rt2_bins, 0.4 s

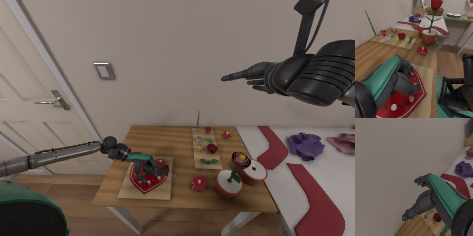R 517 -64 457, 63 67 -39, 71 -70 -6, 96, tips 15 -12 123, 21 106 124, 4 106 125, -13 107 122, -28 104 102. L 322 209 63, -43 -45 -78, -71 70 -1, 22, tips 15 -21 125, 15 -73 125, 7 -43 73, -10 -41 64, -22 -39 59. Camera 113 23 580, 76 21 -61, 26 -97 -2

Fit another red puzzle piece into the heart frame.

0 128 128 128 128 128 128 0 128 128 128 128 128 128 128 128 128 128 128 128 128 128 128 136 100 129 129 128 185 196 128 128 128 128 128 128 128 128 129 128 129 129 128 128 128
